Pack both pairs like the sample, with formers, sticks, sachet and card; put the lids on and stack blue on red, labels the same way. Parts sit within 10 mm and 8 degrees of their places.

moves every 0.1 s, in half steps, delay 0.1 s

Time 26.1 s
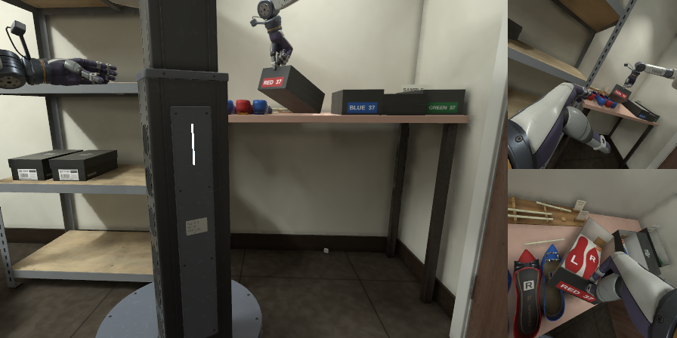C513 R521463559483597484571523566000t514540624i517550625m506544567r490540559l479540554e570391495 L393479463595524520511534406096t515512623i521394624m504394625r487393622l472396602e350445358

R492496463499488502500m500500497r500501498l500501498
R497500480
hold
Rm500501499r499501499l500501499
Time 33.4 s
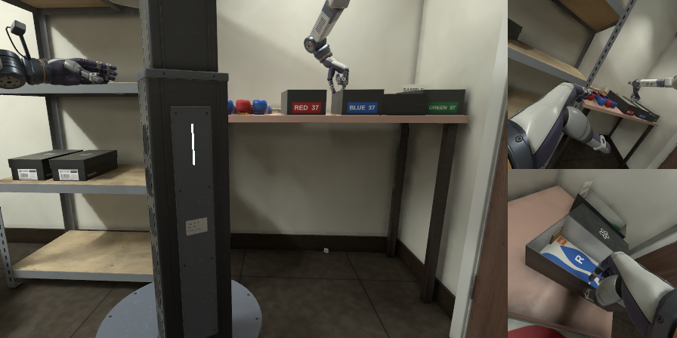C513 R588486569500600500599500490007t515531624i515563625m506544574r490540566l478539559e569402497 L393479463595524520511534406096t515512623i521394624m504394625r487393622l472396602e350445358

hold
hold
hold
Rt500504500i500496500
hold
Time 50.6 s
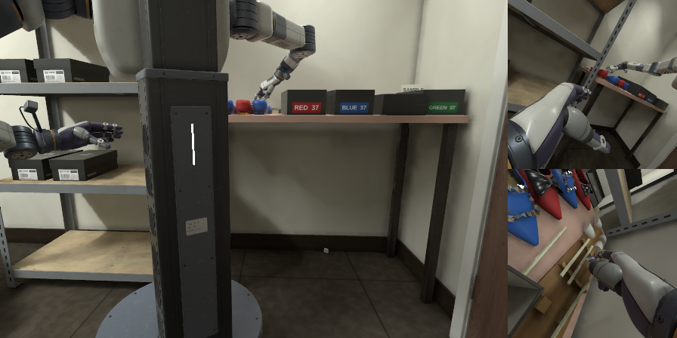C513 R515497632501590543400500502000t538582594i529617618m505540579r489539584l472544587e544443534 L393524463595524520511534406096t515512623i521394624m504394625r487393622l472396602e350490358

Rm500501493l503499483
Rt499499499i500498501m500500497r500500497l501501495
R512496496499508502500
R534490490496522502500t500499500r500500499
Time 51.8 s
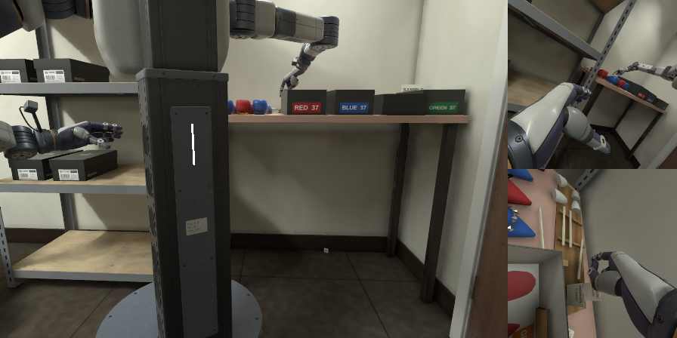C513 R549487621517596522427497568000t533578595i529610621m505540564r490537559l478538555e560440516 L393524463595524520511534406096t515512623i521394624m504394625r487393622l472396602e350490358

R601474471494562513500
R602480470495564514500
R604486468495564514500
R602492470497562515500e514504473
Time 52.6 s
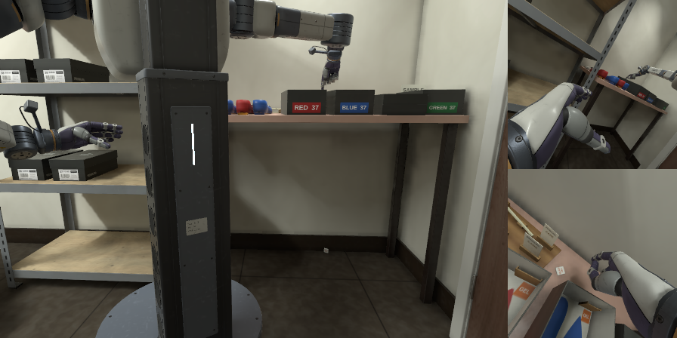C513 R590481609506600505508494600000t533578595i529610621m505540564r490537559l478538555e567441503 L393524463595524520511534406096t515512623i521394624m504394625r487393622l472396602e350490358

R601504469506562512500
R602504467508562513500
R602506467509564511500
R600508466510564510500
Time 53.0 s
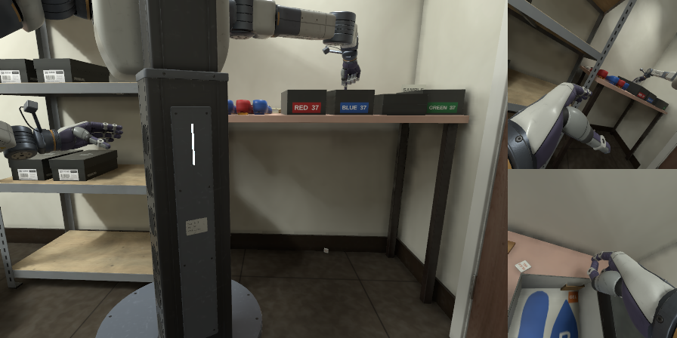C513 R610482602500600508549493587000t533578595i529610621m505540564r490537559l478538555e568441501 L393524463595524520511534406096t515512623i521394624m504394625r487393622l472396602e350490358

R598512466511562508500
R596514468511560508500
R583514473510552507500
R563512481508542503500
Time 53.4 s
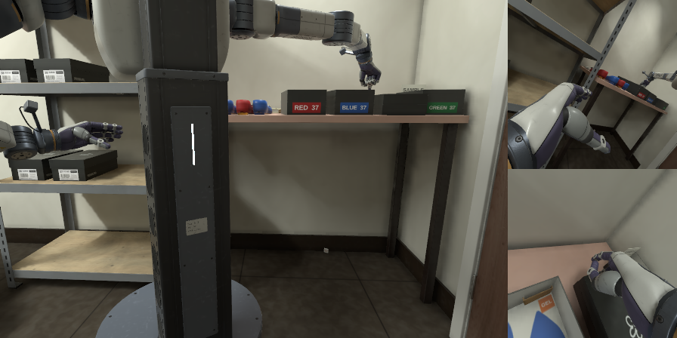C513 R630484596498599516581492558000t533578595i529610621m505540564r490537559l478538555e567440502 L393524463595524520511534406096t515512623i521394624m504394625r487393622l472396602e350490358

R535508488504526501500
R516504494503512500500
hold
hold
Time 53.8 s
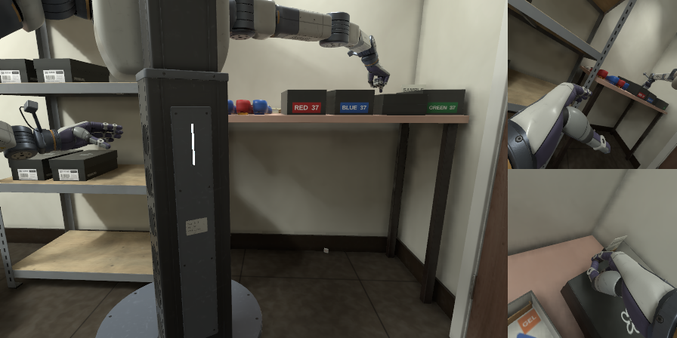C513 R637486594500598520590492544000t533578595i529610621m505540564r490537559l478538555e566440506 L393524463595524520511534406096t515512623i521394624m504394625r487393622l472396602e350490358

hold
R499518502
R499536502
R497544500
R500536497
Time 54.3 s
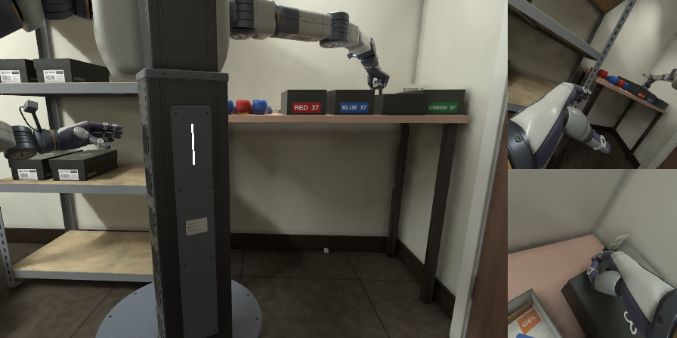C513 R636489594500598519589491544000t533578595i529610621m505540564r490537559l478538555e565440506 L393524463595524520511534406096t515512623i521394624m504394625r487393622l472396602e350490358

R498520486
R497504476
R498494472e518502457 Le500498500
R499492474
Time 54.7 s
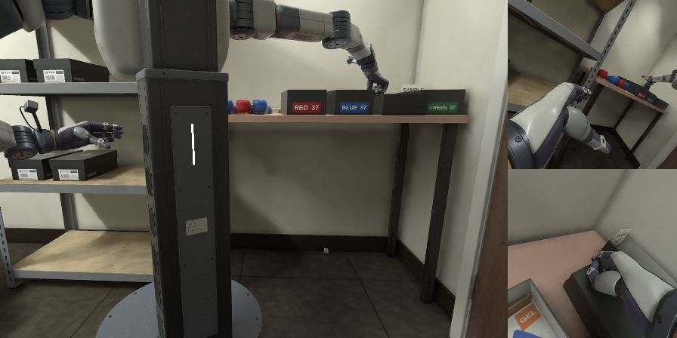C513 R636494592500598519589491544000t533578595i529610621m505540564r490537559l478538555e567440503 L393524463595524520511534406096t515512623i521394624m504394625r487393622l472396602e350490358

R497494483
R499494492
R500478497
R499460494
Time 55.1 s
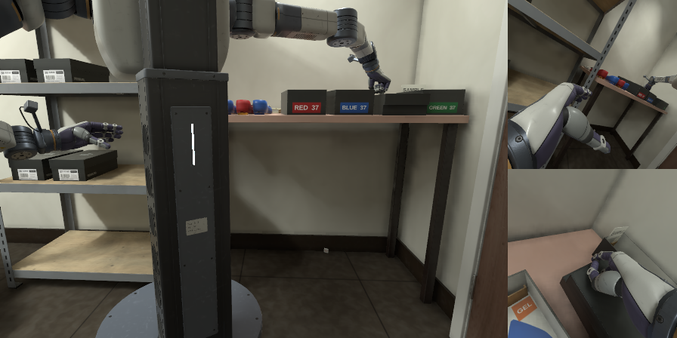C513 R636492588500598520589491544000t533578595i529610621m505540564r490537559l478538555e569441497 L393524463595524520511534406096t515512623i521394624m504394625r487393622l472396602e350490358

R498440482
R496428470
R496434470
R498450479
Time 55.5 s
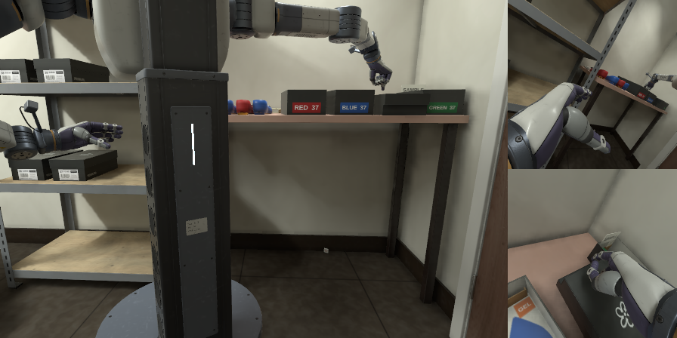C513 R635482585500598519589491544000t533578595i529610621m505540564r490537559l478538555e571439493 L393524463595524520511534406096t515512623i521394624m504394625r487393622l472396602e350490358

R500474490
R500492497
hold
hold
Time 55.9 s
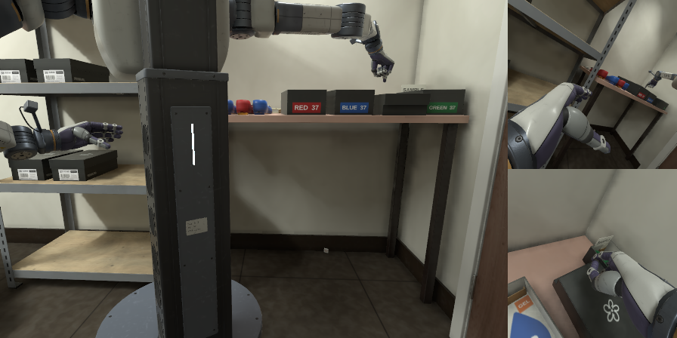C513 R635475582500598519589491544000t533578595i529610621m505540564r490537559l478538555e572438489 L393524463595524520511534406096t515512623i521394624m504394625r487393622l472396602e350490358

hold
Rt500498502m500500501
Rt499485515i498499501m500499512
Rt493453531i496497502m500510541r500500502l500500501
Rt486426528i495496503m500541557r500501503l501500502
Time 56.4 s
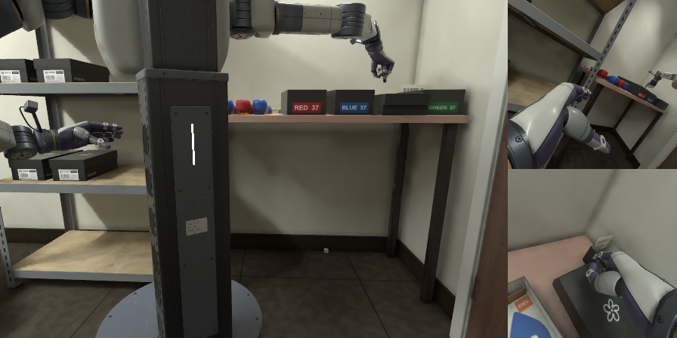C513 R635475582500598519589491544000t533570603i528610622m505539571r490537559l478538555e572438489 L393524463595524520511534406096t515512623i521394624m504394625r487393622l472396602e350490358

Rt486431514m501564546r500502506
Rt488452499m501556520l501501503
Rt494477495m500531502
Rm500511499l500501502
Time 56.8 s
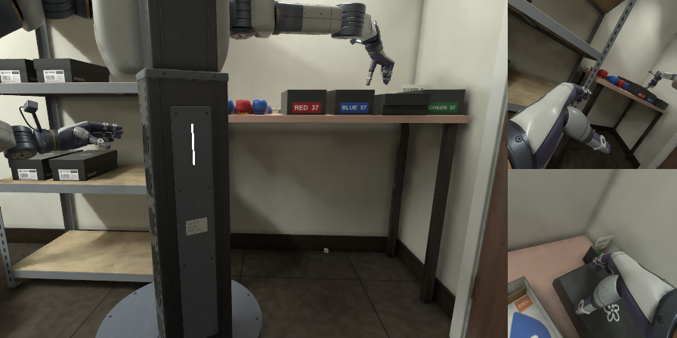C513 R635475582500598519589491544094t517494625i524606624m506600626r490539565l479538558e572438489 L393524463595524520511534406096t515512623i521394624m504394625r487393622l472396602e350490358

Rt499496499r500501501
R495500497500498500500t499510501i500490501m500491500
R473496479497492500500t499517501i500485501m500487500
R448490456493484500500i500486501m500488500
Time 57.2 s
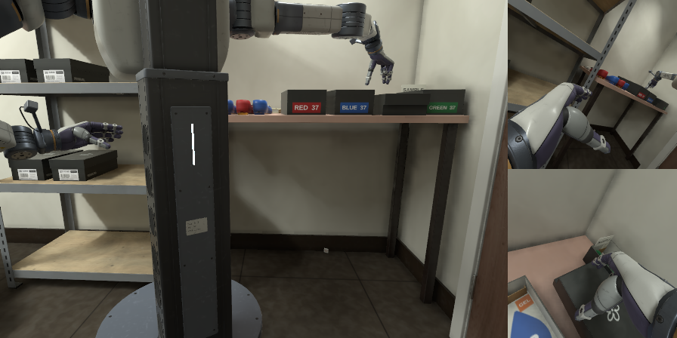C513 R634475581500598519589491545091t515494624i524600625m506601625r490540566l478539559e572438489 L393524463595524520511534406096t515512623i521394624m504394625r487393622l472396602e350490358

R421484432491476499500t500511500i500488500m500488500e514500394
R405480420491472499500t500514500i500488500m500488500e509504387
R395480416490470500500t500508500i500489500m500488500
R395480416488468499500t500506500i500495500m500490500
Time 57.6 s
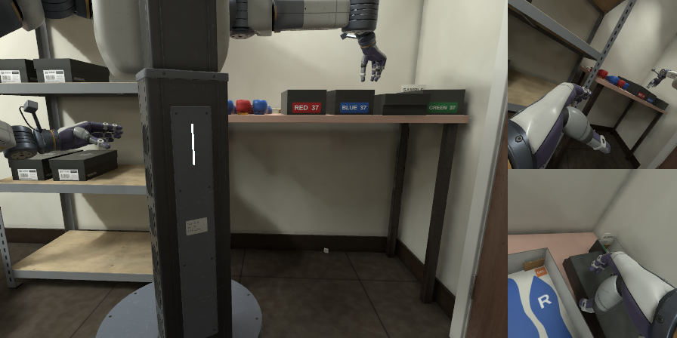C513 R618472568499599514581493559057t515512624i524583625m506585625r490540566l478539559e574438471 L393524463595524520511534406096t515512623i521394624m504394625r487393622l472396602e350490358

R395482416488468499500t500503500i500495500m500495500
R395482416488468499500m500496500
R395482416487468498500t500503500
R403482422490472497500t501513498i500493499m500493499r500500498l501501499e477496425
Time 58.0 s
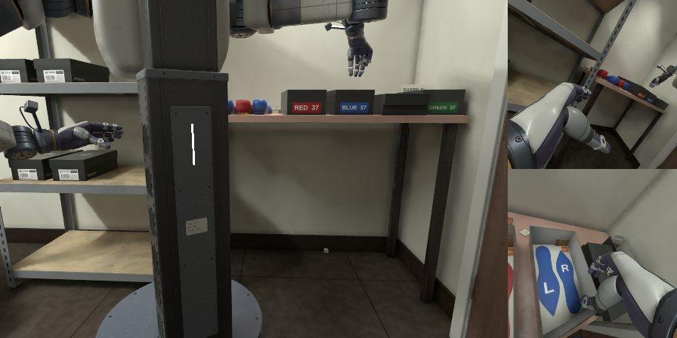C513 R597468550499600506566497575046t515516624i524577626m506577625r490540566l478539559e572436450 L393524463595524520511534406096t515512623i521394624m504394625r487393622l472396602e350489358

R422486437492478497500t500505500i500497500m500498500r499500500l501500500e480504442
R445490456494484498500t500498500i500501500m500501500r500500501
R472494478l500500501 L500498500
R492500494498496503500
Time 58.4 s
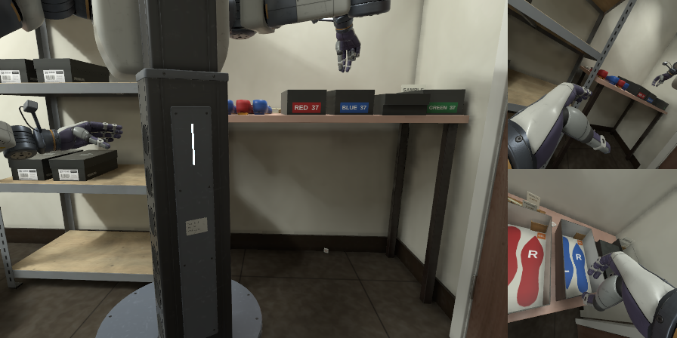C513 R583466539501600501555499584039t515520624i524574625m506575625r490540566l479539559e568436437 L393524463595524520511534406096t515512623i521394624m504394625r487393622l472396602e350490358

R500500500499498502500
hold
R500500500
B500500497
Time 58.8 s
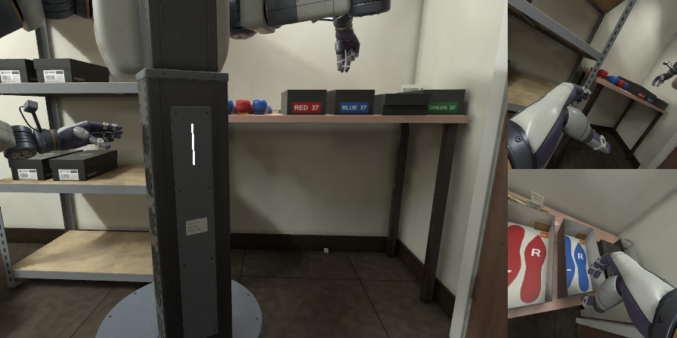C513 R583466538500600500554500584043t515517624i524576625m506576625r490540566l479539560e568436437 L393524463595524520511534406096t515512623i521394624m504394625r487393622l472396602e350490358

B500500489
B500500478
B500500467
B500500457
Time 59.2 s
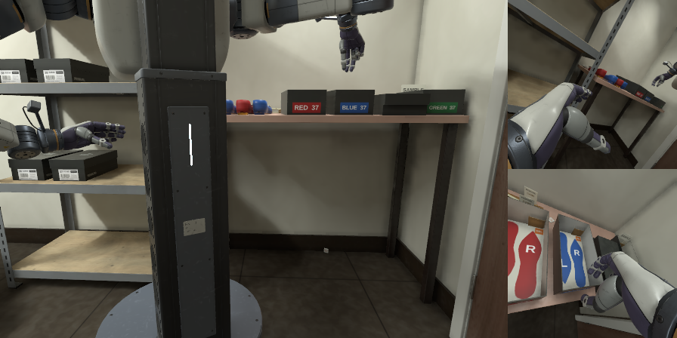C513 R587466533500600500557500582044t515517624i524576625m506576625r490540566l479539560e568436433 L394524465596524516507534406096t515512623i521394624m504394625r487393622l472396602e348490361

B500500447
B500500439
B500500431
B500500425
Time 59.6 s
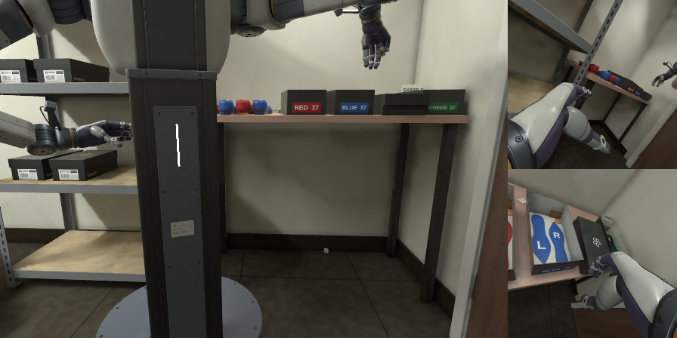C513 R602466510500600500569500572044t515517624i524576625m506576625r490540566l479539560e568436416 L401524473597524501492534406096t515512623i521394624m504394625r487393622l472396602e340490376

B500500421
B499500417
B499500415
B500500415
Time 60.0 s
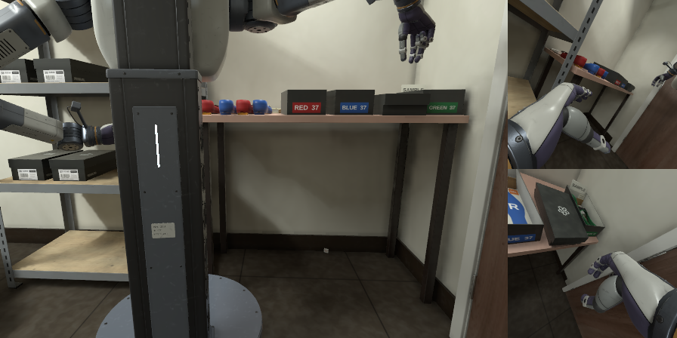C513 R617466473500600500584500554044t515517624i524576625m506576625r490540566l479539560e563436390 L413524482595524478471534410096t515512623i521394624m504394625r487393622l472396602e331490401

B500500417
B500500420
B500500425
B500500431
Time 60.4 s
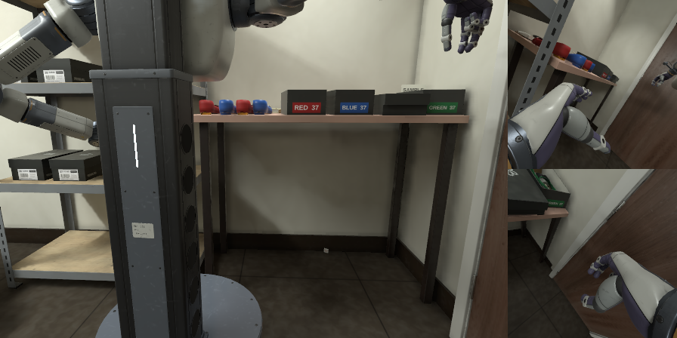C513 R624466432500600500594500533044t515517624i524576625m506576625r490540566l479539560e551436364 L427524489587524457451534420096t515512623i521394624m504394625r487393622l472396602e329490430

B500500438
B500500446
B500500456
B500500465
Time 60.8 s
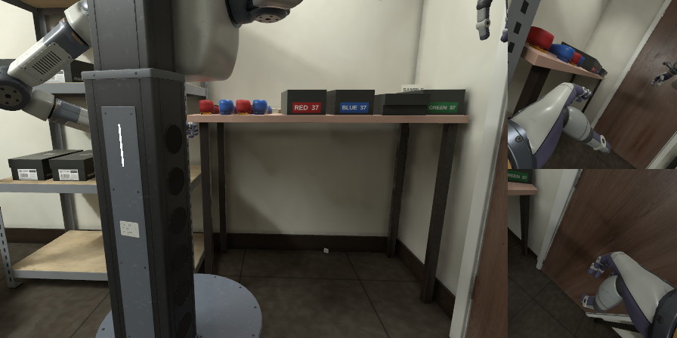C513 R622466402500600500599500516044t515517624i524576625m506576625r490540566l479539560e538436346 L438524492578524443438534429096t515512623i521394624m504394625r487393622l472396602e331490451

B500500477
B500500488
hold
hold
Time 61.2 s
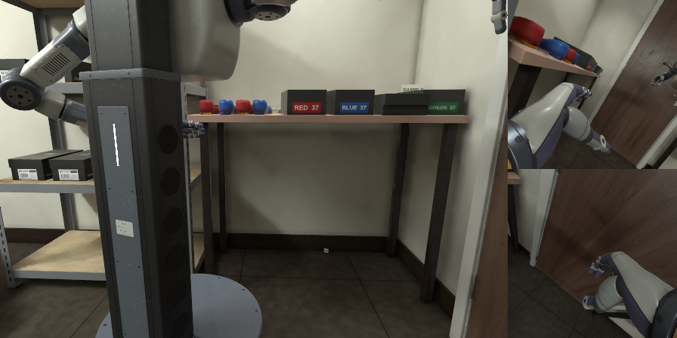C513 R620466391500600500599500511044t515517624i524576625m506576625r490540566l479539560e531436340 L442524492575524438434534433096t515512623i521394624m504394625r487393622l472396602e334490460

hold
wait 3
R503500500498500499500
R510500497493498495500
R515500496490496493500
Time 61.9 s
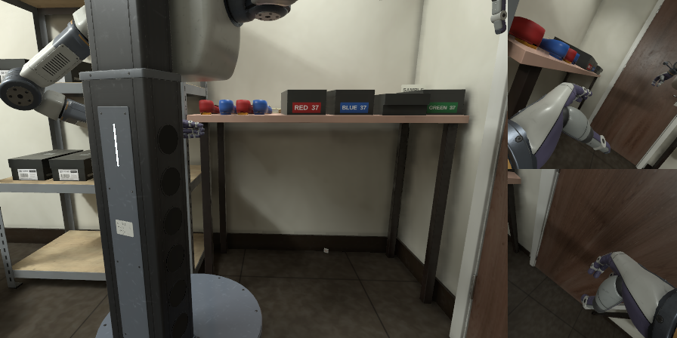C513 R620466392500600499599500511044t515517624i524576625m506576625r490540566l479539560e532436340 L442524492575524438434534433096t515512623i521394624m504394625r487393622l472396602e334490460

R522498496484494491500
R528498495479492488500
R535496493474490484500e521496508
R539494493471490482500e521494508
